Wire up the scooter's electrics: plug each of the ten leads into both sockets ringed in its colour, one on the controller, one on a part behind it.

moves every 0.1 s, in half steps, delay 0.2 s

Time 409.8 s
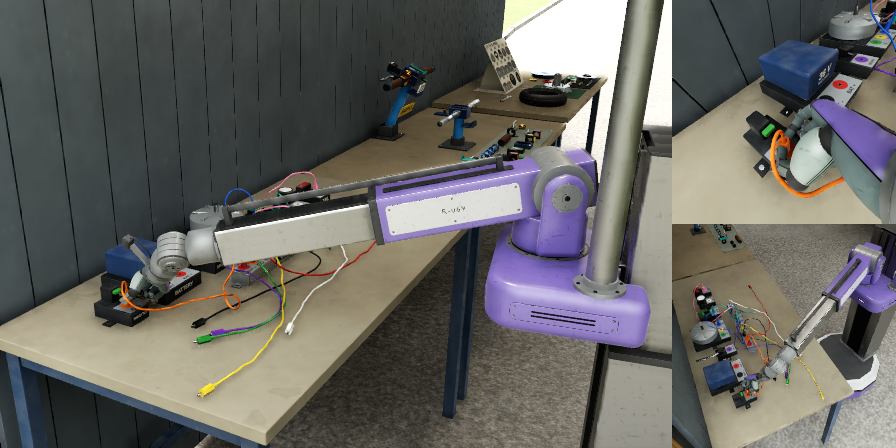C521 R382689614435575487505521598000t519536605i520558602m507533570r492529564l483531556e440643592

Rt503524482i505480485
Rt503525479i505478482
Rt504528476i506476479
Ri506476478l500500501
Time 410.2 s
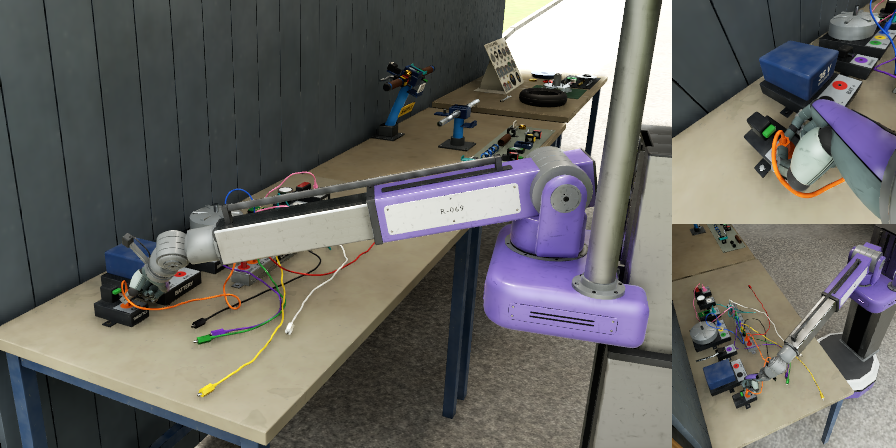C521 R382688614435575487505521598000t518536605i519559604m507533570r492529564l483531556e441642592

R504498501t503522484i504482486m500500503r500500502l500500502
R503504502t501505494i501497496m500501510r499501506l500500505
R503506502t499492499i498509501m500501513r499502512l500500511
R503502502t499490500i498511502m499503512l500501511
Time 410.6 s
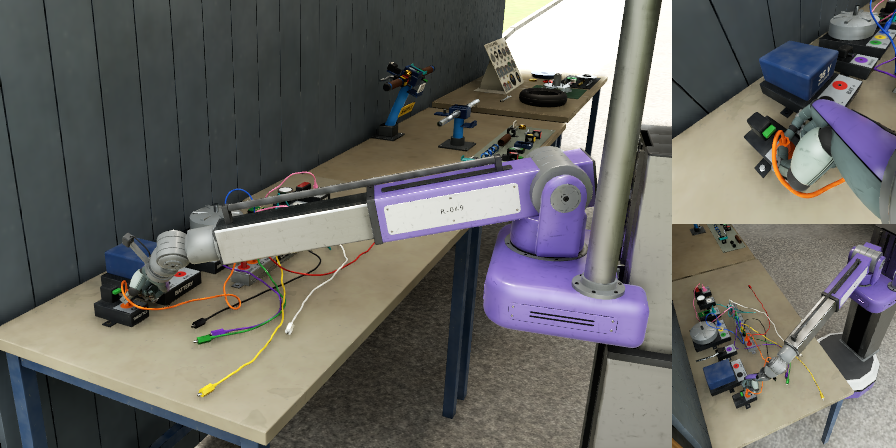C521 R382688614434574487505521598000t518536605i519559604m507533570r492529564l483531557e441642592

R507496500t498489502i498511503r500501507
R511486499500500497500t500494500i499504501m500502504r500501503l500502504
R518474499499498492500t500499499m500501502l500501502
R526464500498496483500i500499500l500501502
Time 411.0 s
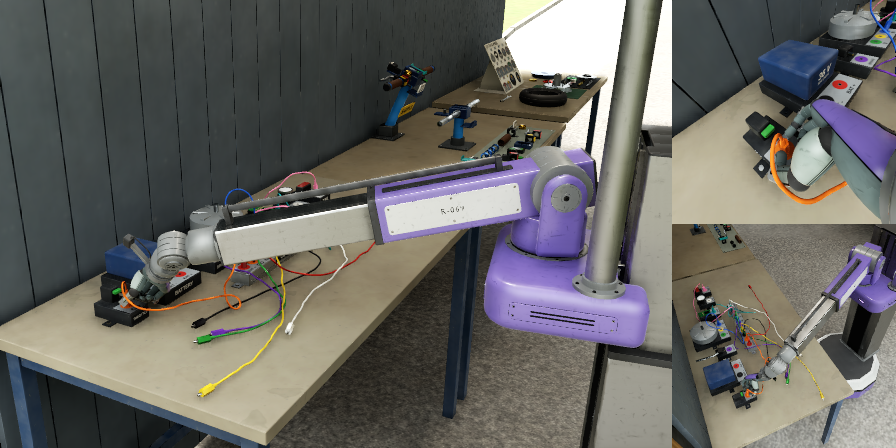C521 R382689614435574487505521598010t517527605i517569605m506535585r491531577l482531568e441642592

R533456500498494473500i500499500
R534452498498492463500t500501499
R531454499496492459500
R526460500496492459500
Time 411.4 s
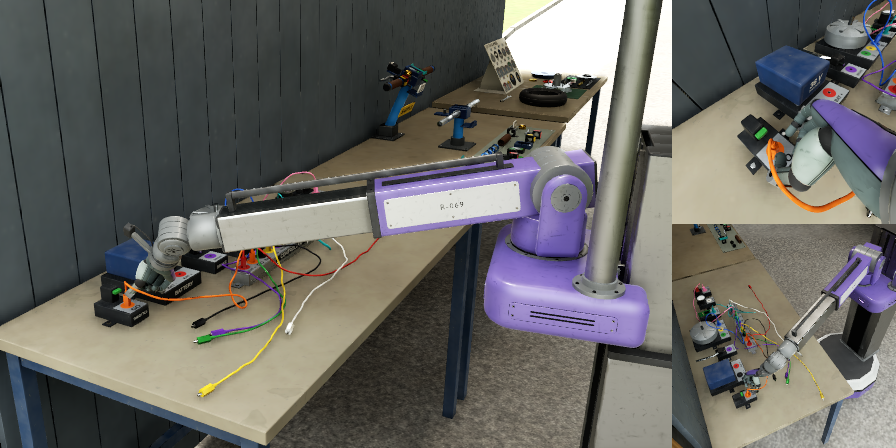C521 R387683614444581485505521598012t517526604i517570605m506536586r491532578l482532570e442633592

R517474501498494473500
R513482500
R513482500500498497500t500500501
R513474500499498494500
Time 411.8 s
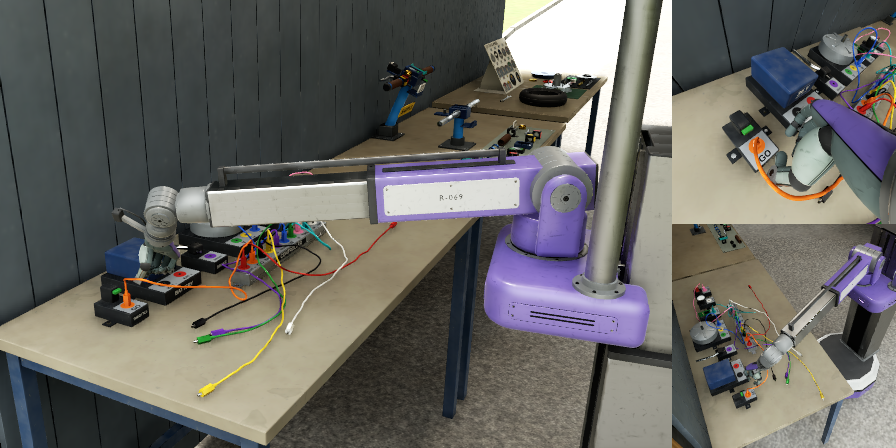C521 R393675613467593482505521598011t517527603i517569605m506536586r491532578l482532570e437622594

R510464503499498489500
R506458502499498484500
R504458501499496482500
R504458501497496480500
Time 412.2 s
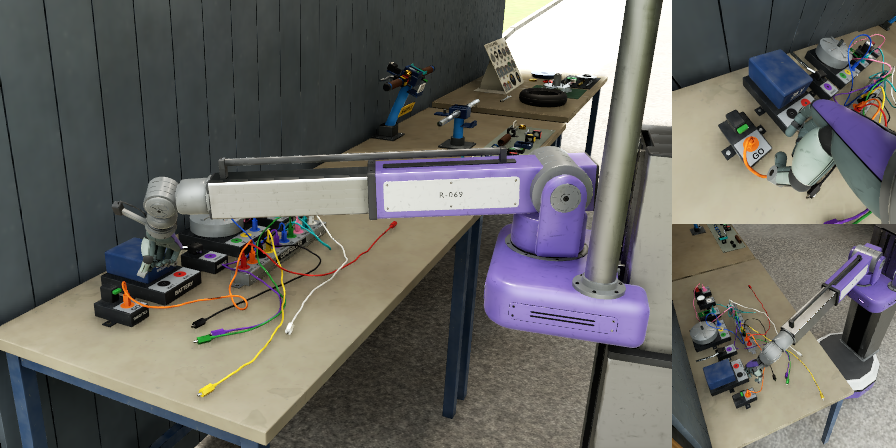C521 R395671613472594481505521598011t517527604i517569605m506536586r491532578l482532570e437617594

R504464501498496483500
R504472501499496489500
R503484500499498494500
hold
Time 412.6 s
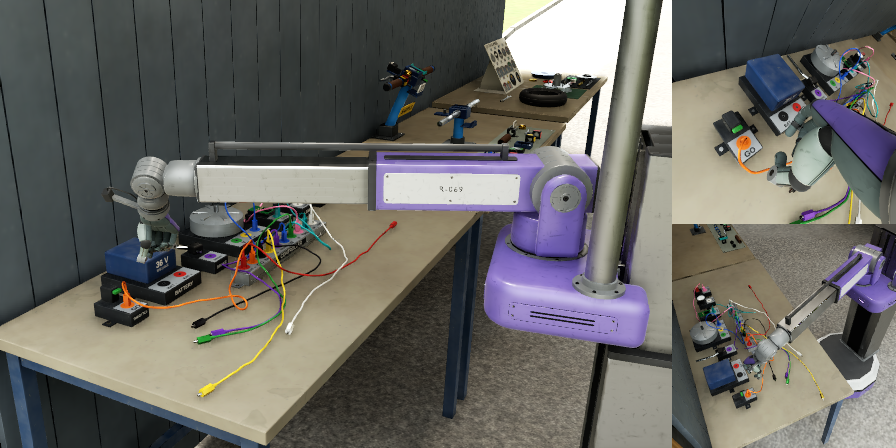C521 R396663613485597479505522598011t517527604i517569605m506536586r491532578l482532570e431608595

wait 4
R503498502
hold
hold
hold
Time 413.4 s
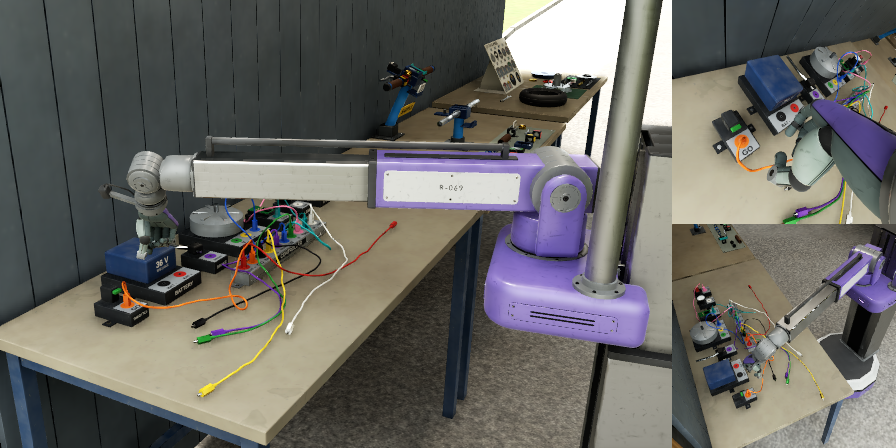C521 R396661613488597479505522598011t517527604i517569605m506536586r491532578l482532570e430607595

B499496500
B498485500
R505498504500500500500 B495470500
B493456500
B491448500
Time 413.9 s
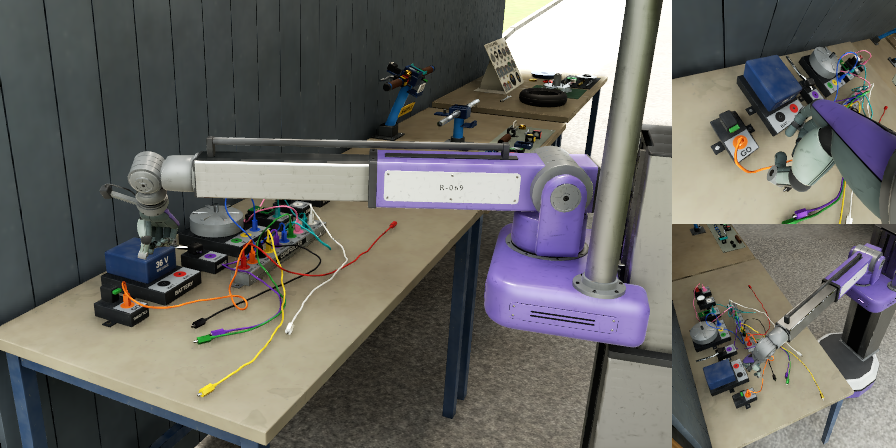C521 R397661615488597479505521598011t517527604i517569605m506536586r491532578l482532570e431607597

B491445500
B491447500
B493454500
B494465500
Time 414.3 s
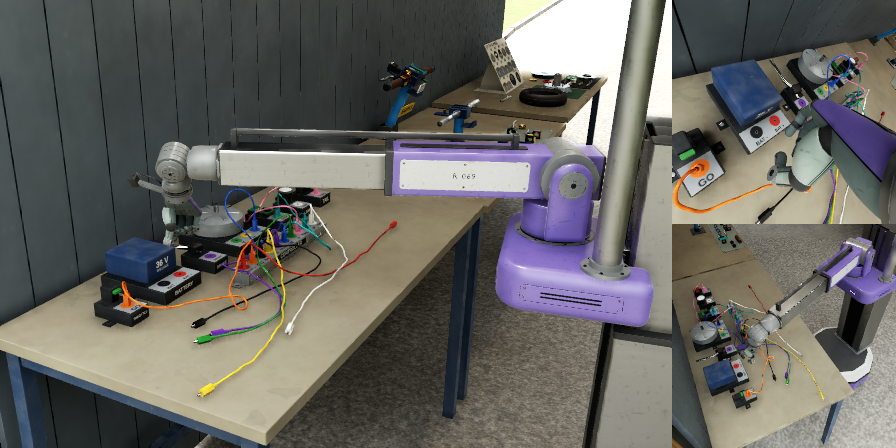C521 R407661635488597479505522598011t517527604i517569605m506536586r491532578l482532570e441607616

B497480500
hold
R499498494
hold
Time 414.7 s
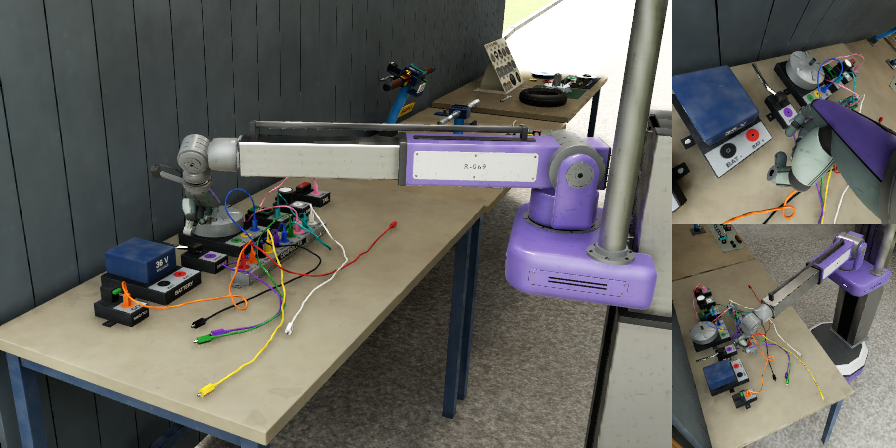C521 R414661649488597479505522597011t517527604i517569605m506536586r491532578l482532570e448607630

hold
hold
R504496501502498501500
R506496499503494502500
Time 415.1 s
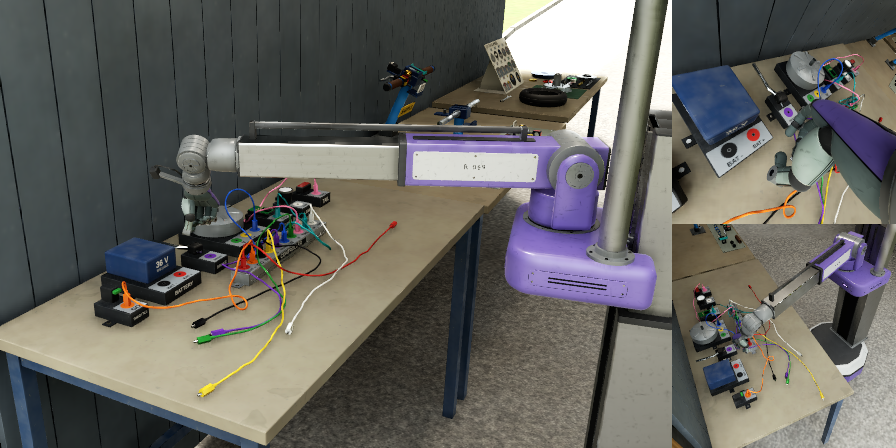C521 R414661648488597479505521598011t517527604i517569605m506536586r491532578l482532570e447607630

R509494495505490506500
R513492493510484510500
R517490491515478514500
R520488490519472515500
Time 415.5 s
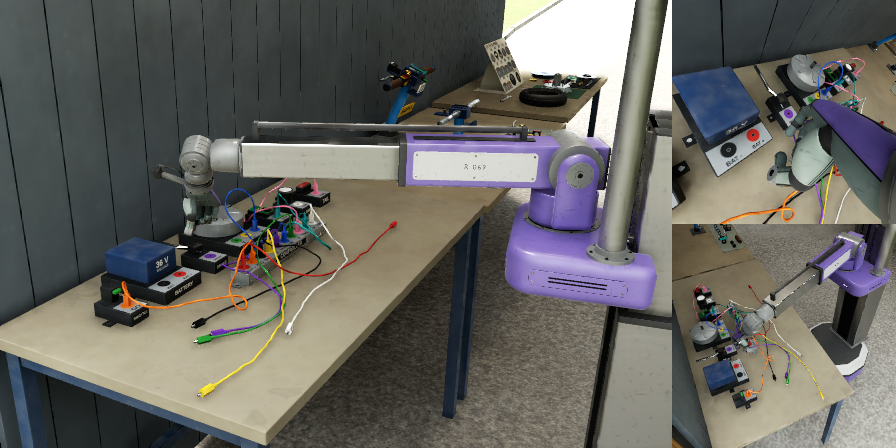C521 R414661647487597481501519598011t517527604i517569605m506536586r491532578l482532570e450607628

R525488487522466517500
R528488484527460518500
R530486480533454520500
R534486478537446521500
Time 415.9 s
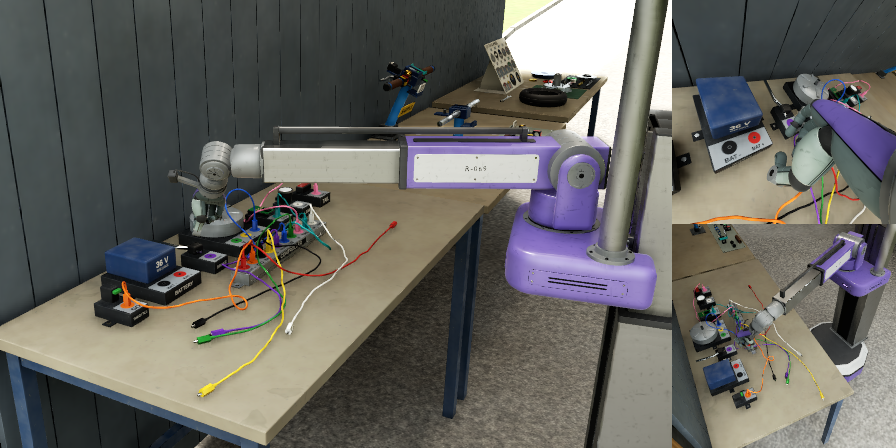C521 R418659645480597490480506598011t517527604i517569605m506536586r491532578l482532570e463609623

R540488475541438522500
R541488473547434521500
R542490472551432519500
R543490470552430517500
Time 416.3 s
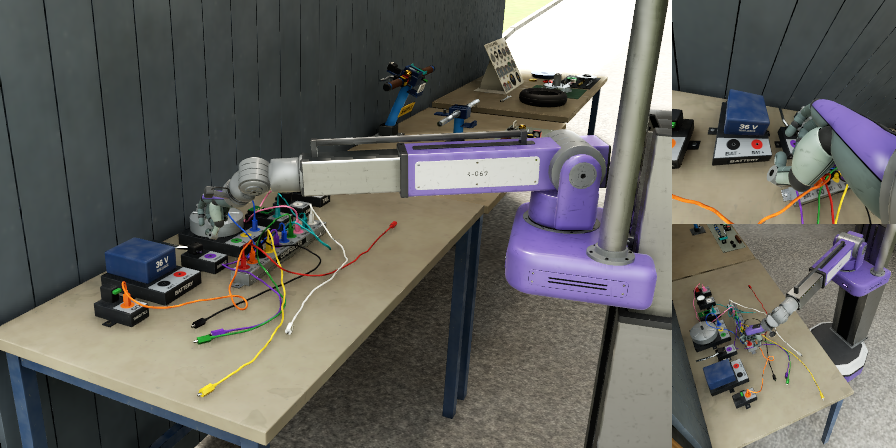C521 R424657641466594505446477581011t517527604i517569605m506536586r491532578l482532570e484615619

R542492472551434516500
R542494472552436515500
R542496472553436513500
R541500473553436513500
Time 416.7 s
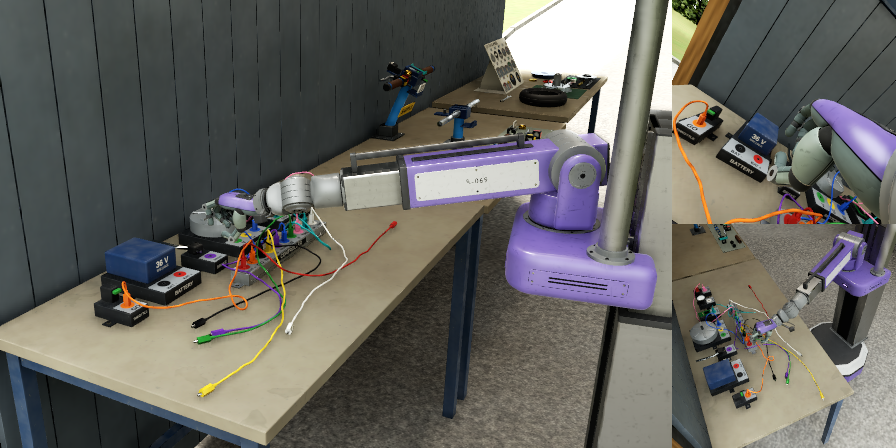C521 R432655635449584518422446532011t517527604i517569605m506536586r491532578l482532570e505624621

R541504473551436512500
R541506473550438513500
R539510472549438512500
R539514472549436512500
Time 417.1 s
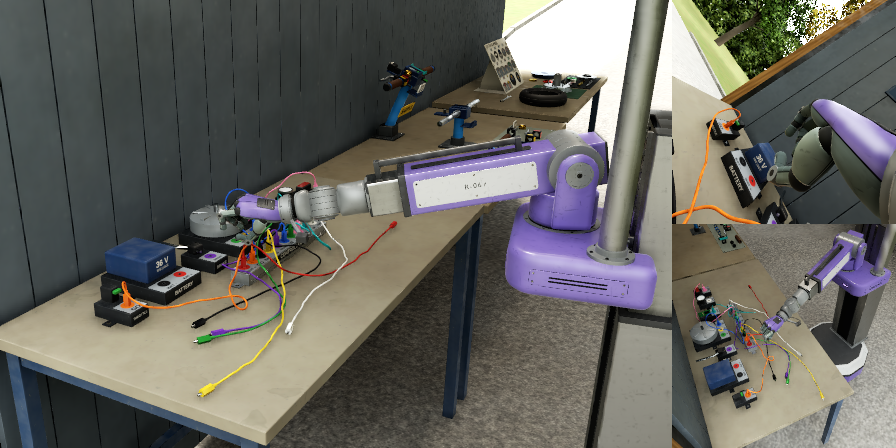C521 R440654629432571520427438473011t517527604i517569605m506536586r491532578l482532570e518629628

R539518472546434513500
R541520473544432511500
R539522472541432512500
R539524472539430512500
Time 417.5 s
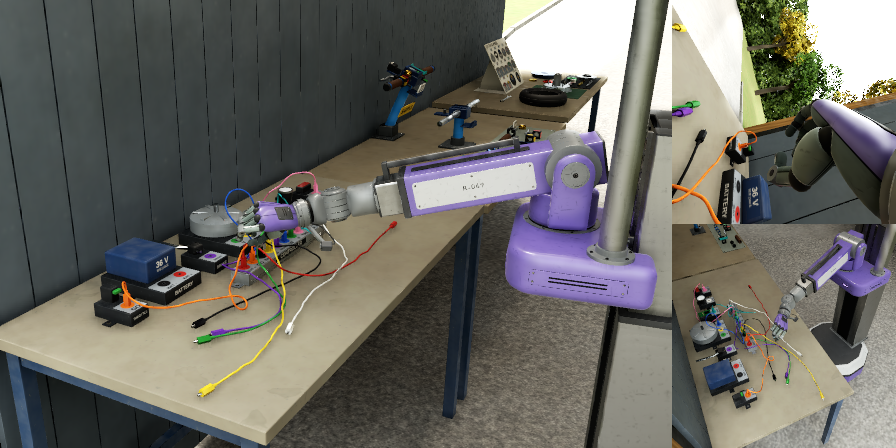C521 R448656622418557509457450425011t517527604i517569605m506536586r491532578l482532570e523632637

R538528474534426511500
R538530474530422508500
R536530472524418505500
R534530476520420503500
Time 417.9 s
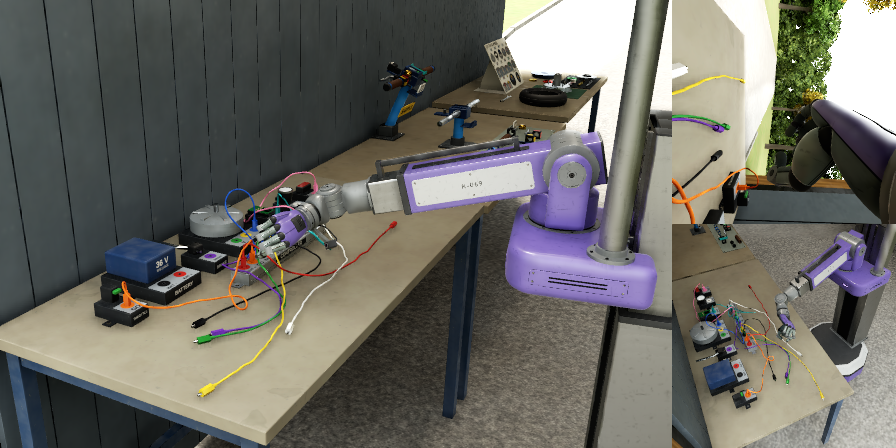C521 R456661614415550482505474404011t517527604i517569605m506536586r491532578l482532570e519634645

R530532478517424501500
R527530478514430498500
R525528481510438497500
R521526483508446499500
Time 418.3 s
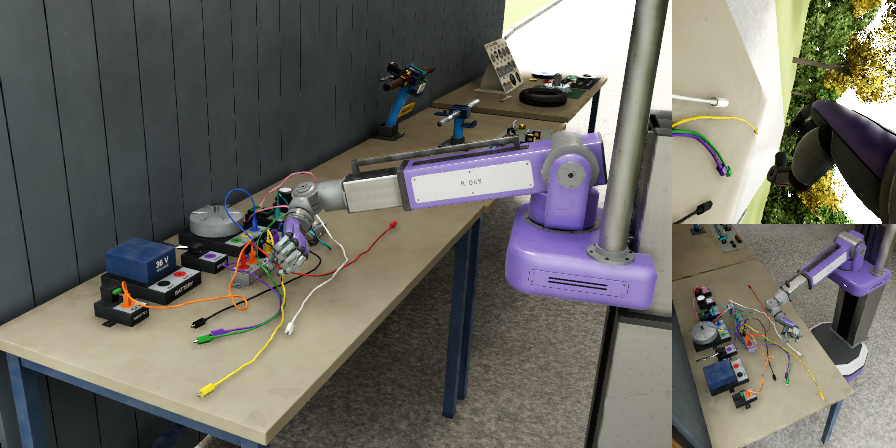C521 R465668607434552446558490419011t517527604i517569605m506536586r491532578l482532570e504636650

R517524485507454498500
R513520487505462496500
R512520491502470497500
R509520495501478498500
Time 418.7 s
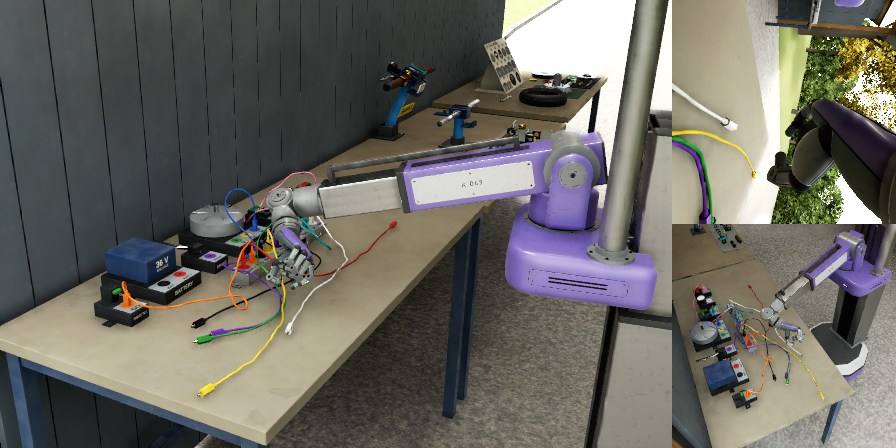C521 R471674603459557428585494447011t517527604i517569605m506536586r491532578l482532570e491638647

R506522495501484498500
R504522498
R503518500500496500500
R502512501
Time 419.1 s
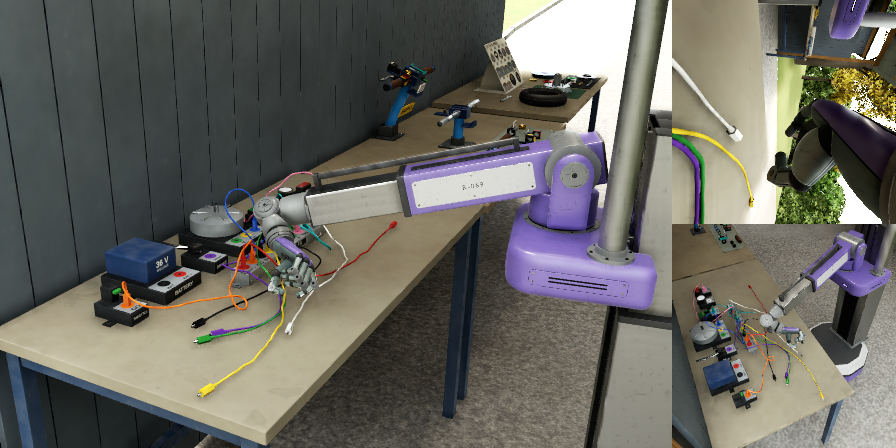C521 R474679601474558423593493463011t517527604i517569605m506536586r491532578l482532570e485642644

hold
hold
hold
hold
